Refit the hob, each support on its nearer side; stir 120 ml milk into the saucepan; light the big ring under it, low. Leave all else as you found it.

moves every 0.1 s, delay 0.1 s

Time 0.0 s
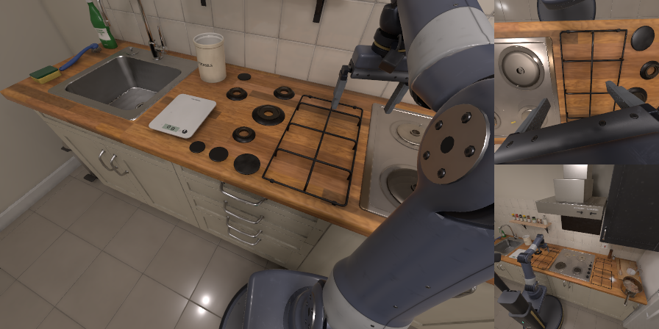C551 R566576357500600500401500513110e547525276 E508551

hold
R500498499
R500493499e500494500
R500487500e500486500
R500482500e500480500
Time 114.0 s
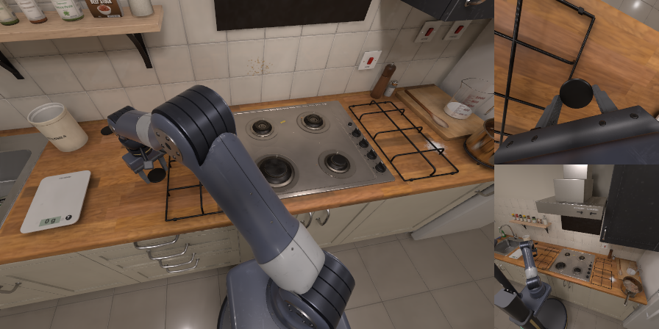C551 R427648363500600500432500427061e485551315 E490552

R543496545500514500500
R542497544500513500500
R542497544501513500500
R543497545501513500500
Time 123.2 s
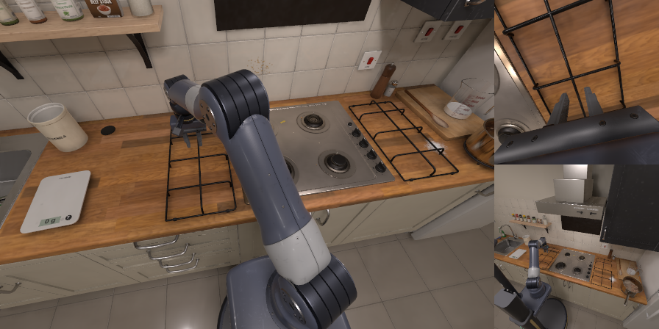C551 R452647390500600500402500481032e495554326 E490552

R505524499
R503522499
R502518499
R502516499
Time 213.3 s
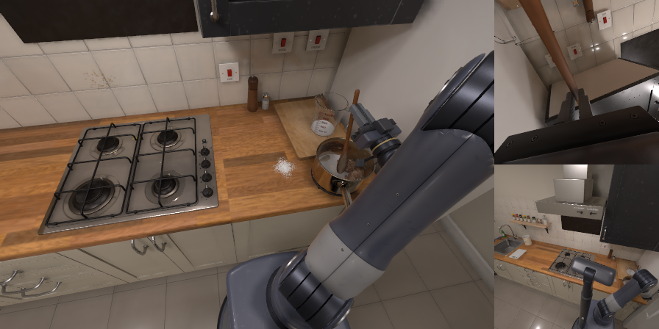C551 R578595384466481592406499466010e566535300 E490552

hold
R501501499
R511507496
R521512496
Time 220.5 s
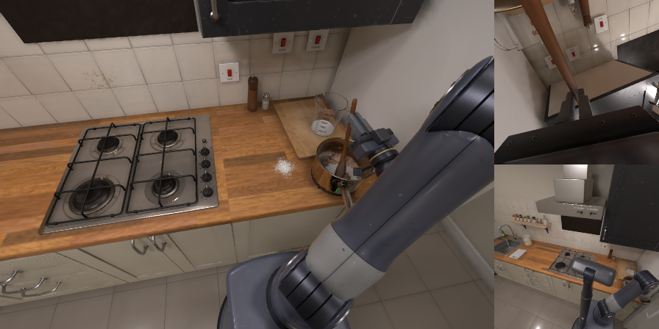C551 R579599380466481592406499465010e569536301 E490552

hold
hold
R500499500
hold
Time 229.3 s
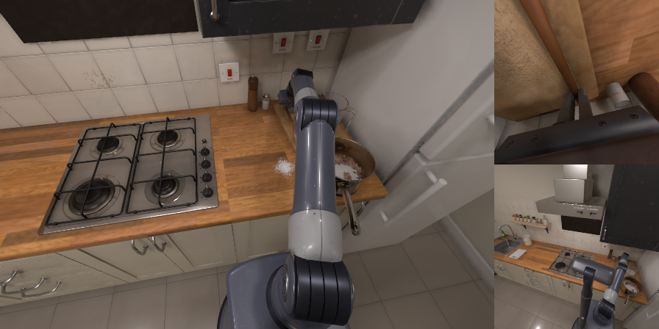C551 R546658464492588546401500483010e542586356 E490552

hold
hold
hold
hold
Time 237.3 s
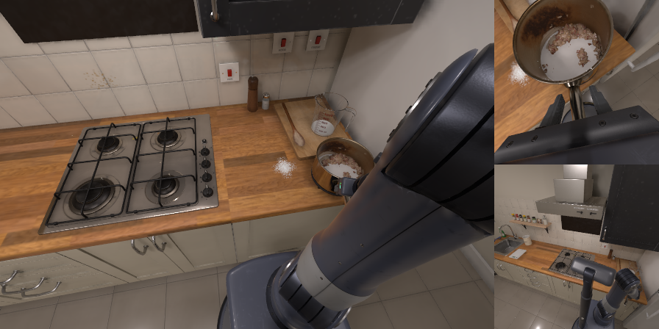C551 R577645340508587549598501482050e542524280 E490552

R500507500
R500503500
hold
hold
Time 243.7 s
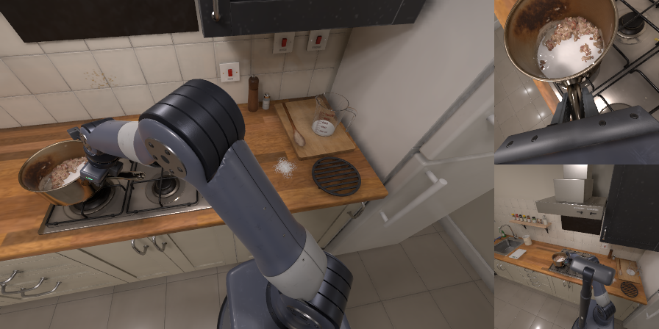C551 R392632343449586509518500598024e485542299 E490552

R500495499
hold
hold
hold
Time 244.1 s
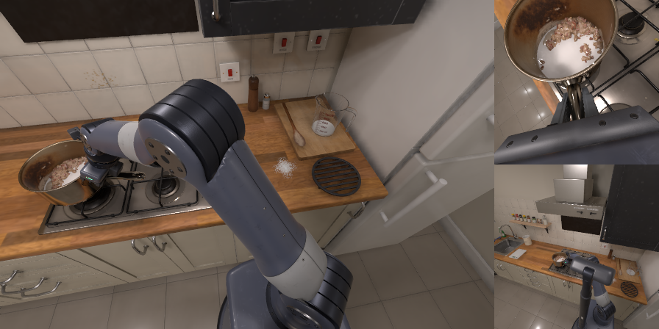C551 R392632343449586509518500598024e485542299 E490552

hold
R500494498
R499493498
R499493498
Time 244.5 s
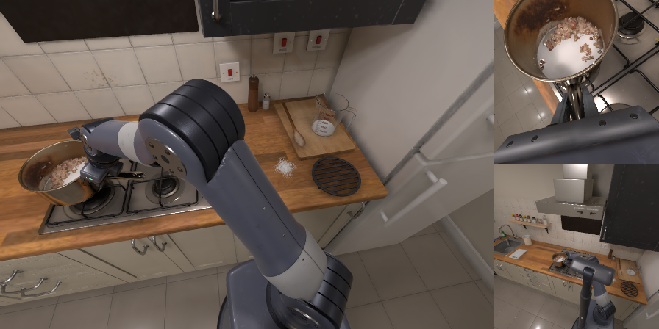C551 R392632342449586509518500598024e486542299 E490552

R500494499501500506500
hold
hold
hold
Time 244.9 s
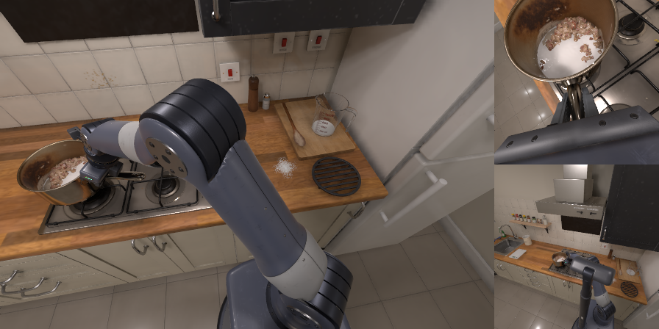C551 R392631342448585509518501598024e486542299 E490552

hold
hold
R500504498501500503500
R500513497501500501500
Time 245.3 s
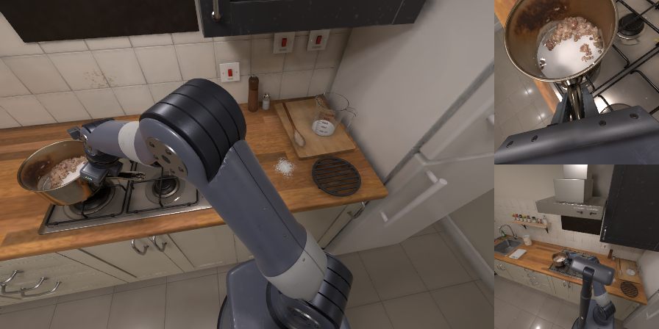C551 R392632342448585509518500598024e485542299 E490552

R500513497500499501500
R499506498
R500503499501500505500
R501503499
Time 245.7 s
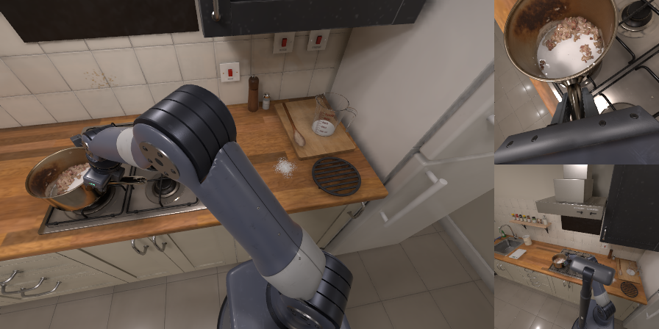C551 R392639342452587508517501598024e482545300 E490552

R501503498501500503500
R501501497500500501500
hold
hold
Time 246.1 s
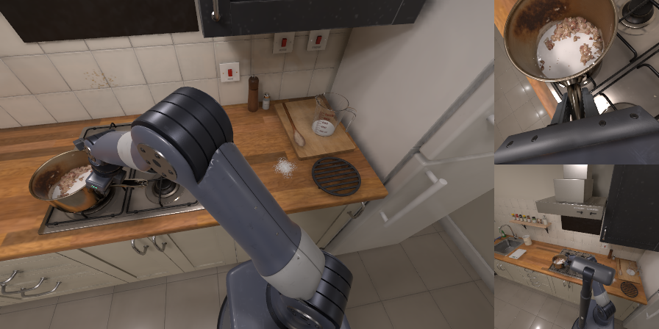C551 R391641341452587509518500598024e481545300 E490552

R502498499501499501500
hold
hold
hold
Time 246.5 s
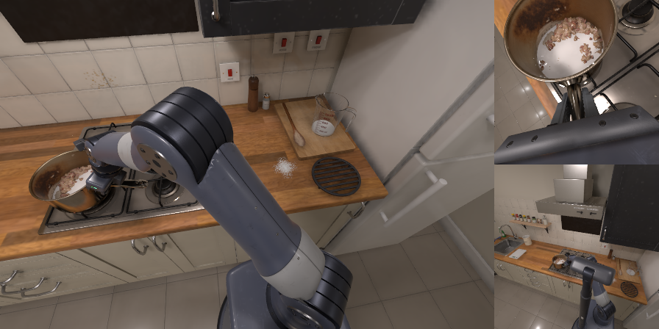C551 R392641341452587509518500598024e482545300 E490552

hold
hold
hold
hold
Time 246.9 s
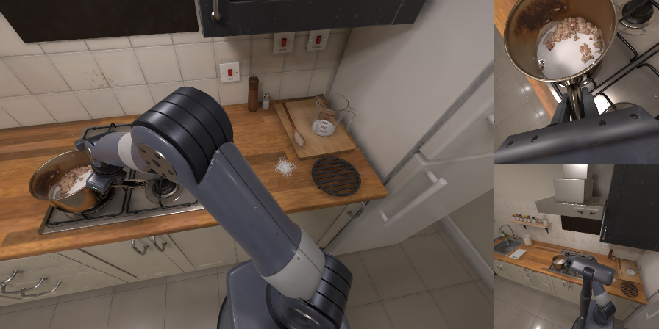C551 R392641341452587509518500598024e482545300 E490552

hold
hold
hold
hold
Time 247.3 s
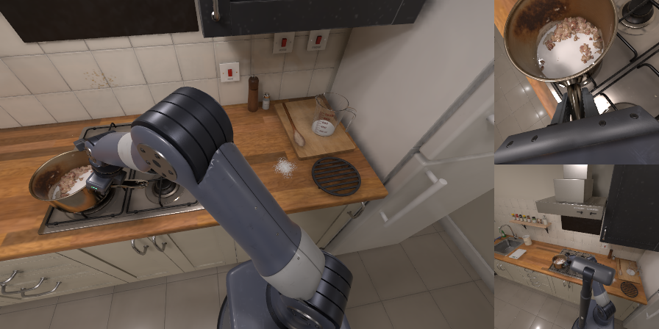C551 R392641341452587509518500598024e482545300 E490552

hold
hold
hold
hold
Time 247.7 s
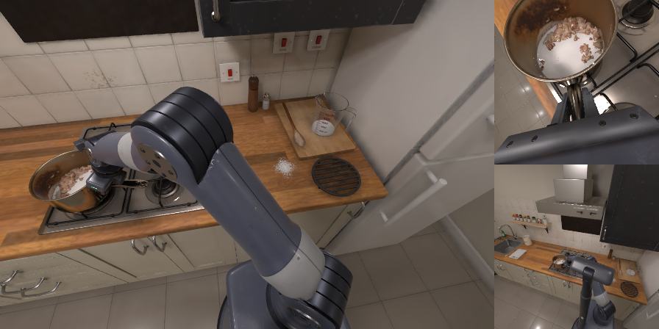C551 R392641341452587509518500598024e482545300 E490552

hold
hold
hold
hold
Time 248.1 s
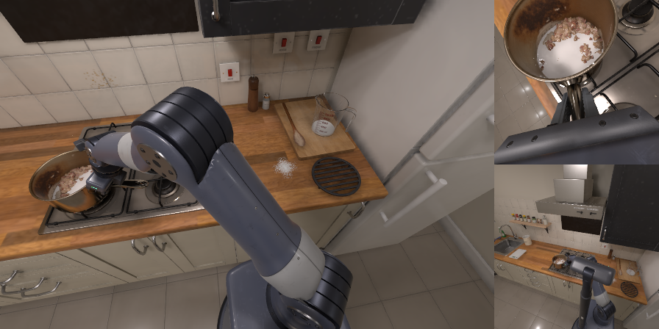C551 R392641341452587509518500598024e482545300 E490552

hold
hold
R502496499501500505500
hold
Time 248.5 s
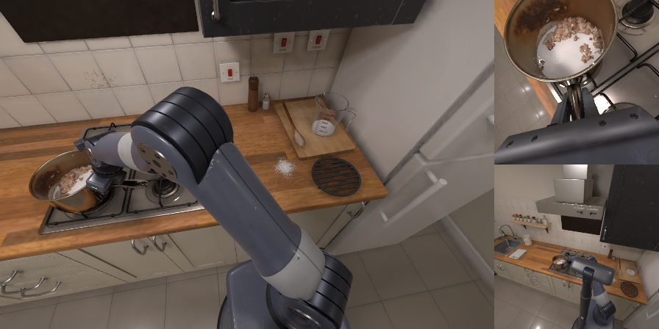C551 R392641341451587509518500598024e482545300 E490552

hold
hold
hold
R502496499
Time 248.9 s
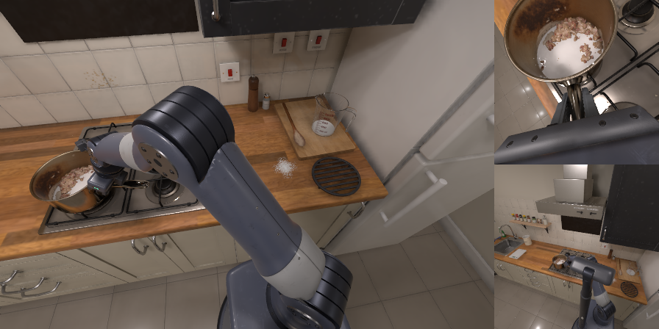C551 R392641341451587509518500598024e482545300 E490552

hold
hold
hold
R499499500500500500521
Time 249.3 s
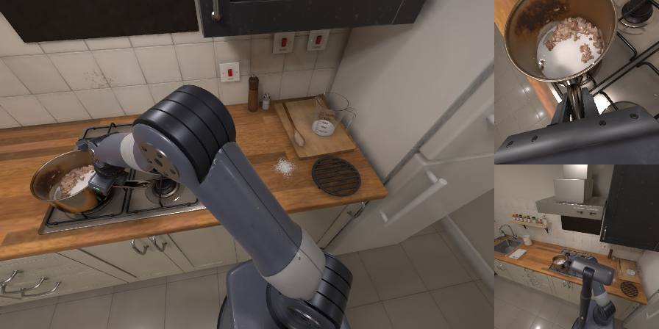C551 R393641341451587509518500598024e483545300 E490552

hold
R501500498
R502500498500500501500
hold
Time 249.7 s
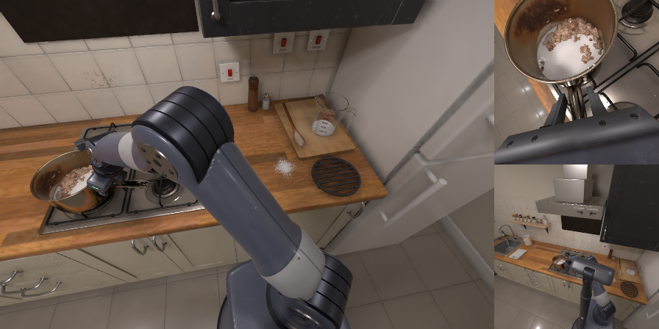C551 R392641341451587509518500598045e482545300 E490552

hold
hold
hold
R499490501499499495500
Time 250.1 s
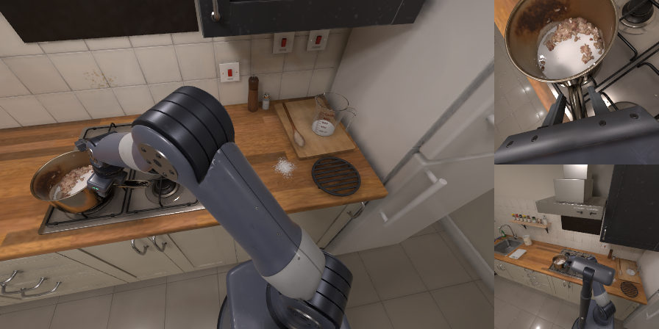C551 R392641341451587509518500598045e482545300 E490552

R497479502499498493496
R501472504499495494500
R508469506499491495500
R517471510499484495500
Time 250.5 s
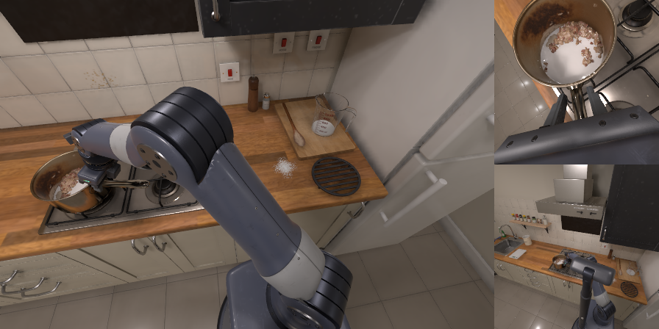C551 R392632343459591505512500599041e483544301 E490552

R525478512499478494500
R532484514499474494500
R536489514500472493500
R538496512501471493500
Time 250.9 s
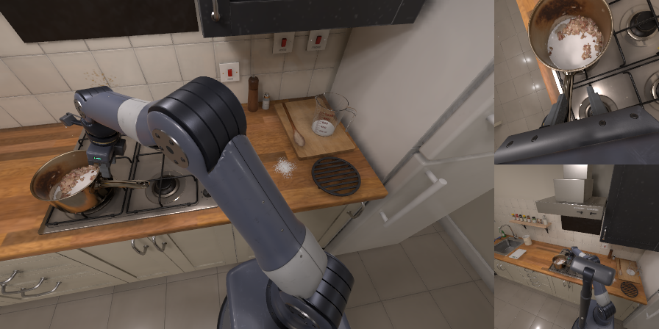C551 R401624347466594493483501599041e486544304 E490552

R540502509502471494500
R542507506502471494500
R542510503503471494500
R542514501504471494500
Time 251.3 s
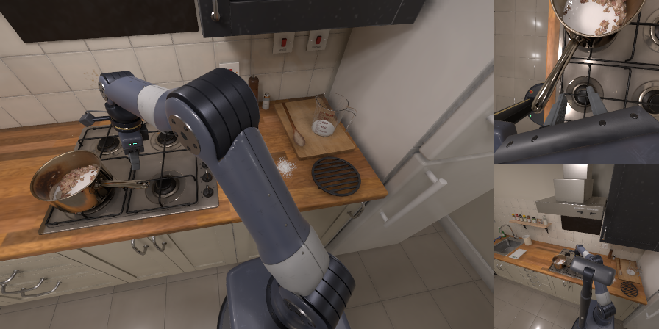C551 R421625352483597483438503578041e491543308 E490552

R543516499505470495500
R543517499505470496500
R543517498505470496500
R541517497506471497500
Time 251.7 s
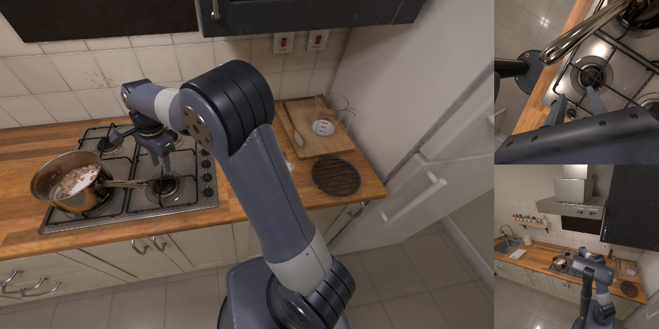C551 R437631352495599485413504548041e495540307 E490552

R541518497506472498500
R537516498505475499500
R531513498504478500500
R525510499504482500500
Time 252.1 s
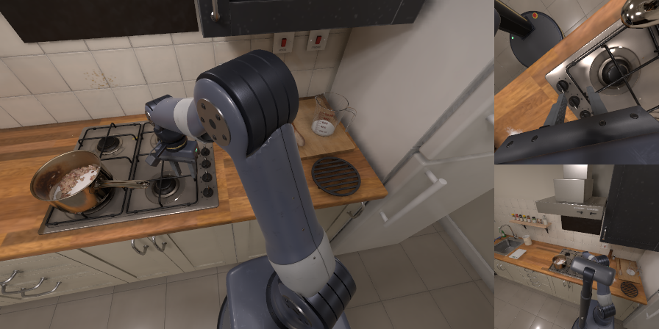C551 R456640351503600494400504504041e502535303 E490552

R521509499503486500500
R516506499502489500500
R511504499502492500500
R506502499
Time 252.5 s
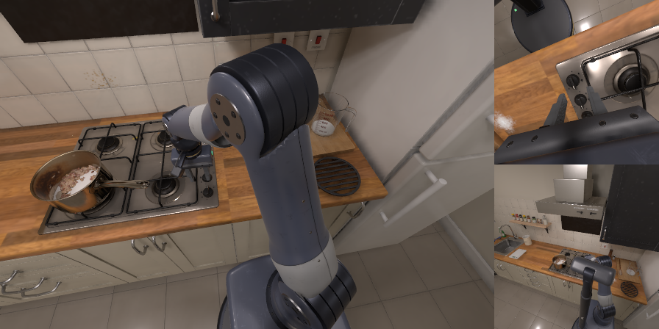C551 R463644351504600499401504484041e505533302 E490552

hold
R501499500500500500500
hold
hold
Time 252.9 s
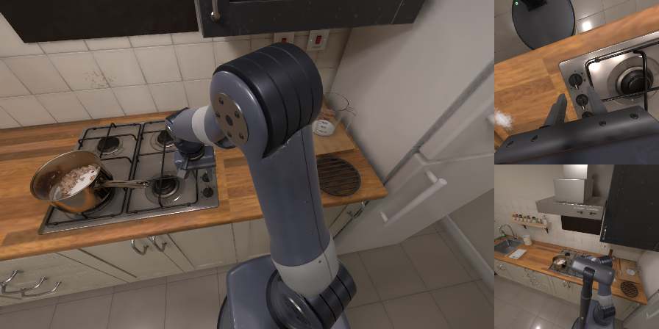C551 R464644351504600499402504482041e505533302 E490552

hold
hold
hold
hold
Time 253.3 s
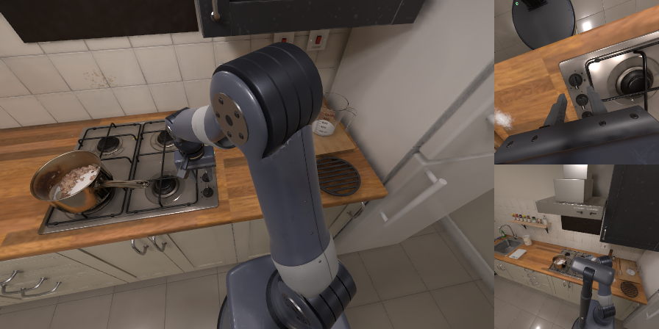C551 R464644351504600499402504482041e505533302 E490552

hold
R502501500
R503501500
hold
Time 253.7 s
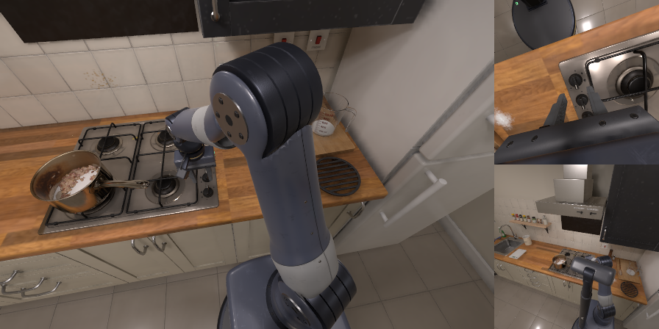C551 R465645351504600499402504482041e505533302 E490552

R501499500
hold
hold
hold
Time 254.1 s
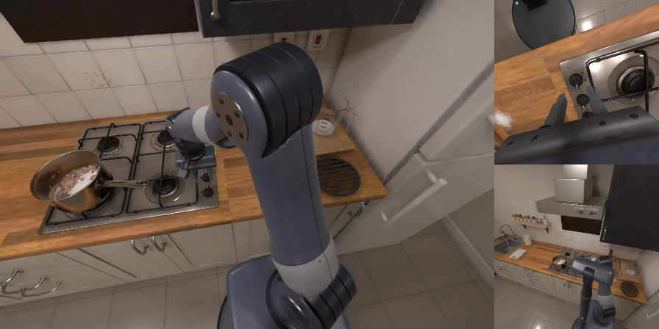C551 R465645351504600499402504482041e505533302 E490552

hold
hold
R502508500500500501488
R503516499500500502500
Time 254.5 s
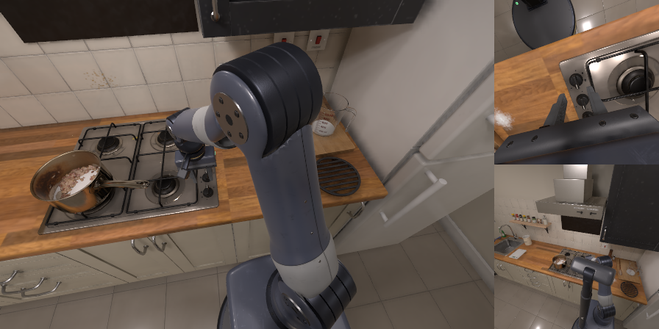C551 R465645351504600499402504482041e505534303 E490552

R503522499500501502500
R503523499501501502500
R503520500501500502500
R502516499
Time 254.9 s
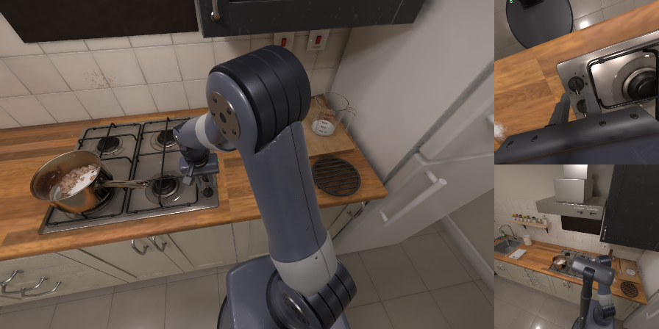C551 R466655351501600500401501483029e503536307 E490552

R501513500
R501511499
R501507499
hold
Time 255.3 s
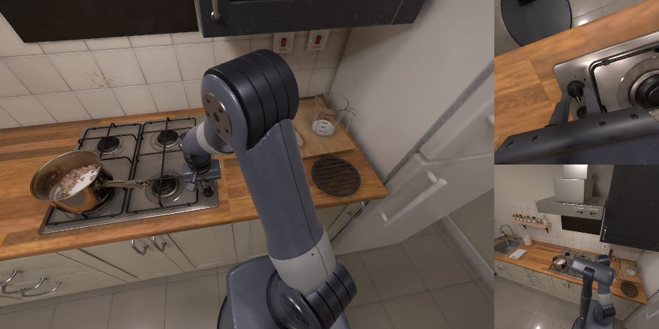C551 R466660351500600500401500483029e501538309 E490552

R501500500
R501499500500500500471
hold
hold
